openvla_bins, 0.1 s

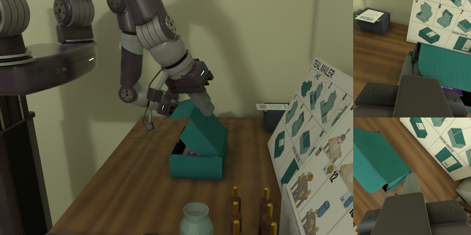R 72 -21 768, 50 67 55, 73 2 -69, 0. L 67 -9 1016, 95 32 -1, -12 30 -95, 6. Base. Camera 1225, -4 -95 -31

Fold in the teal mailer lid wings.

137 125 136 124 109 128 0 128 128 128 128 128 128 0 128 128 128
